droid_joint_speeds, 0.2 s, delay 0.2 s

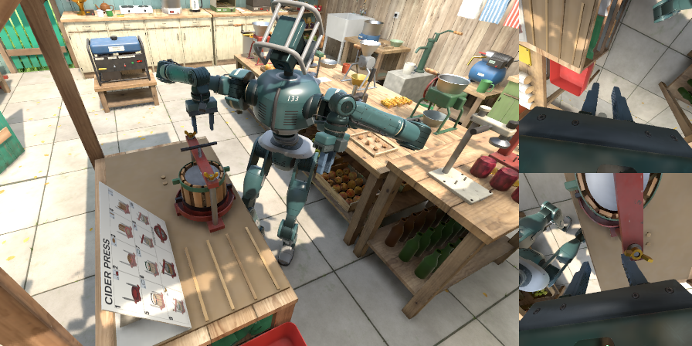R joints 115 62 -88 127 -66 103 16, 325 -234 287, 0 -1 -100, 79 -62 1, 56. L joints 107 66 -76 121 -81 104 -63, 392 273 318, 26 1 -97, -84 49 -23, 24. Torso joints 380. Base. Camera 1095 349 846, -71 -30 -64, -42 90 5

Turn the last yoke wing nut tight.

[-0.10, 0.08, 0.00, -0.29, -0.15, 0.09, -0.61, 0.49, 0.00, -0.01, 0.00, -0.01, 0.00, 0.00, 0.00, 0.79, -0.001, 0.000, 0.000, 0.00]
